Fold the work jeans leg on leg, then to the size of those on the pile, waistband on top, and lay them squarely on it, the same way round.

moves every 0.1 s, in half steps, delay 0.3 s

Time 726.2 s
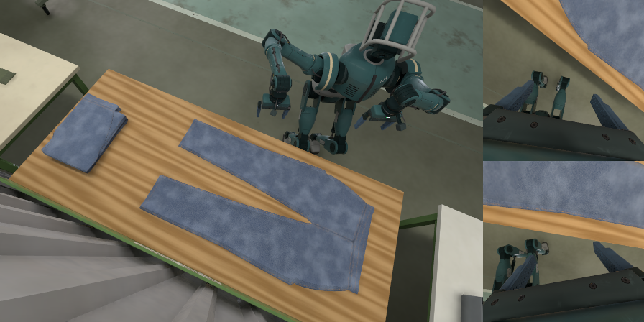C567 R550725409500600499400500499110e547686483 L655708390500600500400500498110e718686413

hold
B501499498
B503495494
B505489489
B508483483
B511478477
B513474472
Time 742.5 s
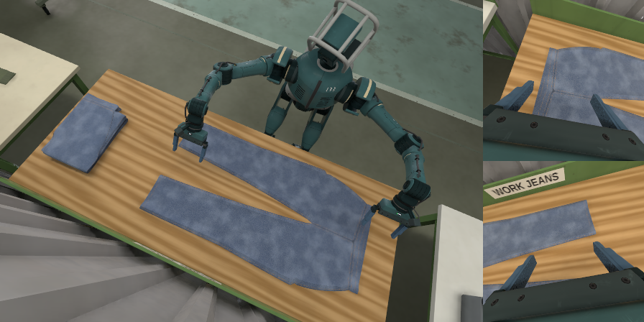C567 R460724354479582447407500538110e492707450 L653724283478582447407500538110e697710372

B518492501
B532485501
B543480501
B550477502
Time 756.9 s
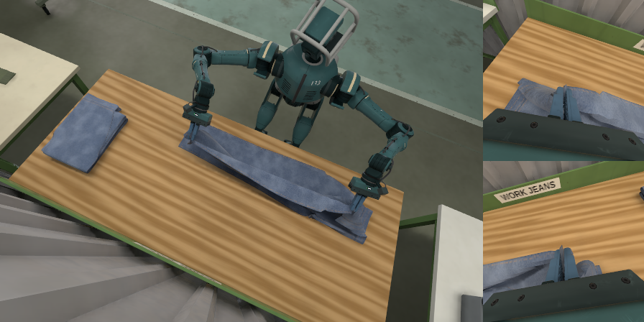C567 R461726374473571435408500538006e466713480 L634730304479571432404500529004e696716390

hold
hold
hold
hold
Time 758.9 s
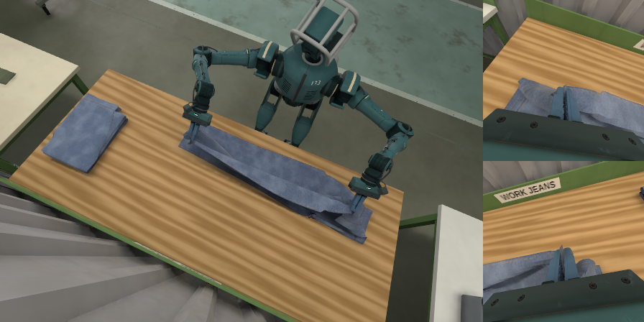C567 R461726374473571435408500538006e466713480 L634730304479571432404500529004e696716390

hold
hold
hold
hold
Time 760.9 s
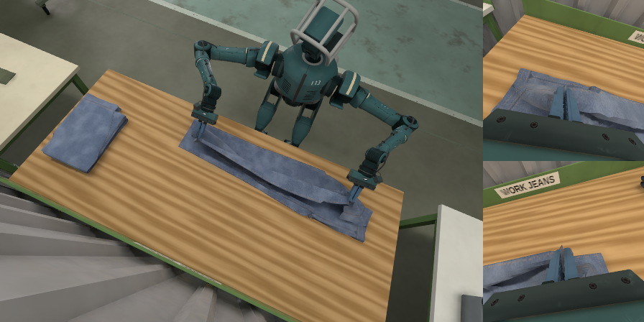C567 R466743387470562427408500538006e464721498 L641743317472563427407500536004e710721405

R514536538494498502500 L512534530494504502500
R514536538494500502500 L512534530494506502500
R515532535493500504500 L511534528495506503500
R515530535493500504500 L511532526495504503500
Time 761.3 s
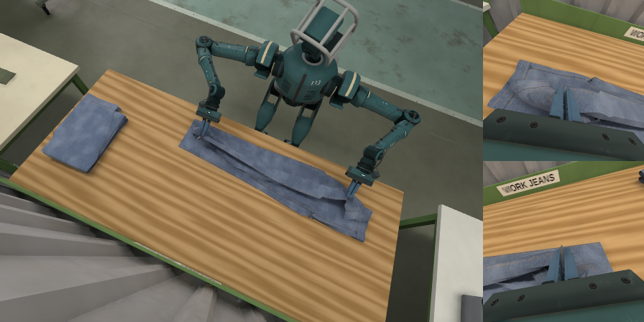C567 R469752395469556423407500538006e465723508 L644750324468558425408500539004e716722414

R513530534494500502500 L510530524495504503500
R512526532494500502500 L510530524494504502500
R512522530496500501500 L509526520494504502500
R511518526496500501500 L506522517496504501500
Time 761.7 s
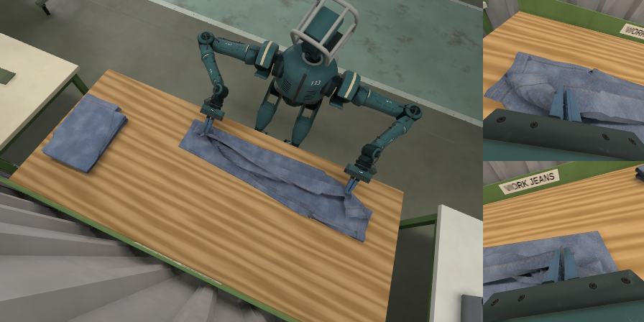C567 R472759402467552421407500538006e467723516 L646758330465554424409500542004e720721421

R508518523496500501500 L506520515498504501500
R507514519 L505516513499502502500
R506510515498498501500 L504512509499502502500
L503506505
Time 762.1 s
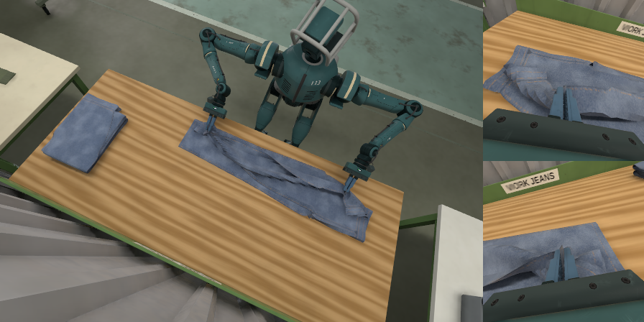C567 R475763408467549419408500538006e469722522 L648763334462551423411500545004e722720426

L501502502
R500500500
hold
L500500500
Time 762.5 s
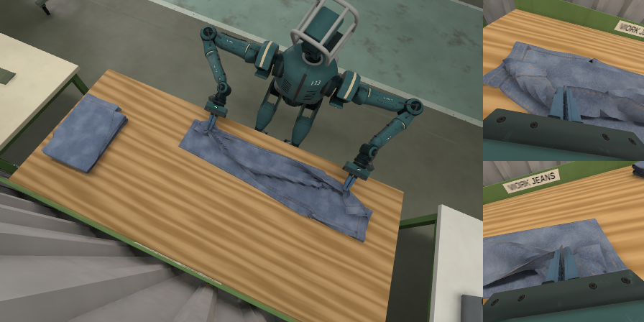C567 R475765411467547418407500537006e471721525 L649765335460550423411500546004e722720429

hold
hold
L499500498
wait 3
R497492497498500501500 L499494496498500501500
R496484491 L497486490496498501500
R492478486497502503500 L496480485496498501500
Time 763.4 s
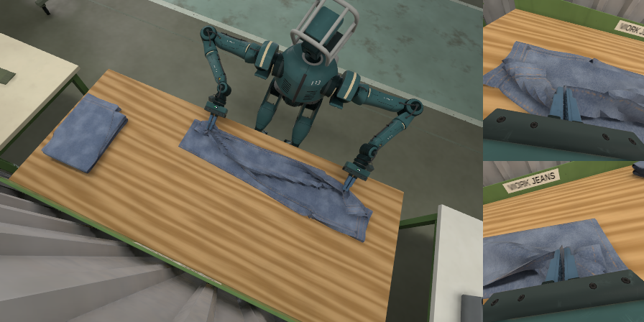C567 R475765411467547418407500537006e471721525 L648765335460550423411500546004e722720428

R492474484497502503500 L495478483496498501500
R491470480494500502500 L492474479494498502500
R488466476494500502500 L492470477494498502500
R487464473495500503500 L491466473495498503500
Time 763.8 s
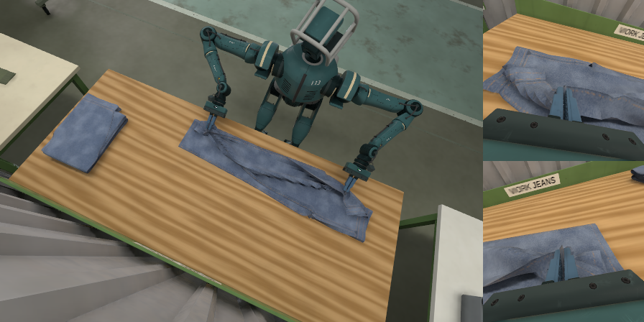C567 R474762408466545418407500538006e470722524 L648762333461548422411500545004e722720427

R486460471495500503500 L490464470493498504500
R485458467493500504500 L489464466492498502500
R482456463490500503500 L488462464492498502500
R481458459492500502500 L488462462493498504500
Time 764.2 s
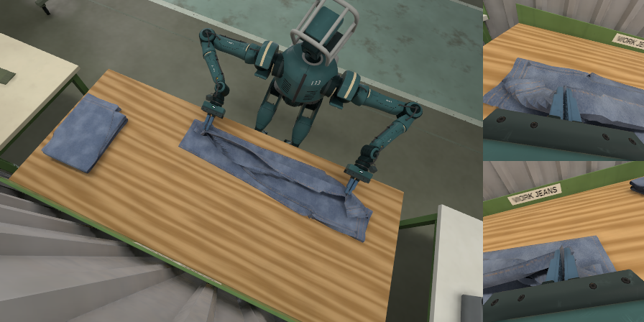C567 R472754403465542416407500538006e469722521 L646756328461544419410500543004e721721424

R481458458493500504500 L485462460491498504500
R480458456491500504500 L484464457491496504500
R480460454491500504500 L484464455491496504500
R477462452491500504500e492498461 L484466455489498505500
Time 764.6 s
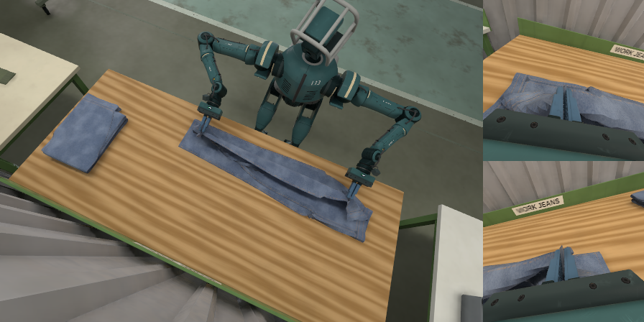C567 R468745395465536414407500538006e467723515 L643748320461539417409500542004e718722418

R477464452489500505500e492496463 L484468455487498505500
R477466452489500505500e492496463 L484470455487498505500
R479468452489500505500 L483470453487498505500
R479470452489500505500 L483472453487498505500e476500465
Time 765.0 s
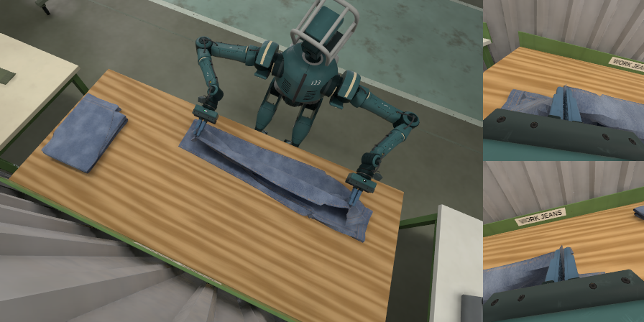C567 R464737385464529411407500538006e465723507 L639740310461531413409500541004e714723411

R479472452489500505500 L484474455489498505500
R478476454489502505500 L485476458488498503500
R480478456490502503500 L487482460488498503500
R481480459492500502500 L488482462491498504500
